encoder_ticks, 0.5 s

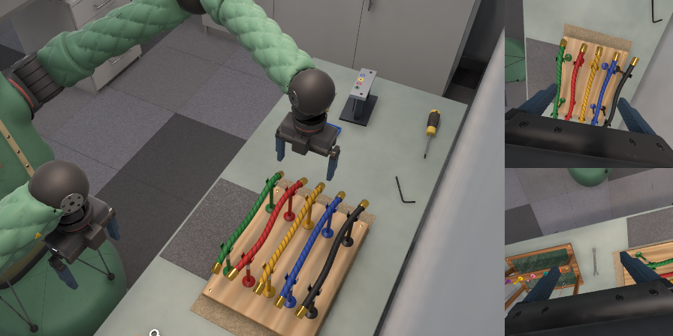R joints 106 44 -77 109 109 -108 70, 672 -163 288, 0 0 -100, 0 100 0, 110. L joints 124 32 -117 73 118 -91 -56, 917 252 274, 0 1 -100, 100 0 0, 110. Torso joints 463. Camera 1187 -440 1097, -34 57 -75, 87 49 -2
3253,2548,1175,3292,3291,814,2841,110,3458,2416,712,2880,3395,1012,1410,110,463

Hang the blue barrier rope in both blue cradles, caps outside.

3253,2548,1175,3292,3290,814,2842,110,3460,2418,712,2884,3397,1009,1413,110,463
